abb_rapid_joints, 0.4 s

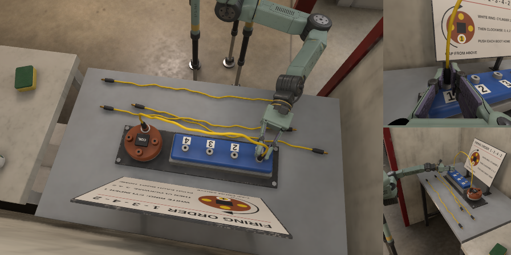R joints -71 87 77 109 117 22 -29, 891 24 128, 88 -47 -12, -47 -88 3, 15. Torso joints 528. Base. Camera 1116 -191 922, -38 0 -93, 6 100 -2
MoveAbsJ [-70.5,86.8,77.1,109.0,116.7,22.3,-29.0], vmax, fine, tool0;
g_MoveTo 14.7;
Set_torso [527.9];
Set_base [0.0,0.0,0.0];

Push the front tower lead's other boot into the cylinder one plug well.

MoveAbsJ [-70.4,86.3,77.1,109.0,117.3,22.1,-29.1], vmax, fine, tool0;
g_MoveTo 32.9;
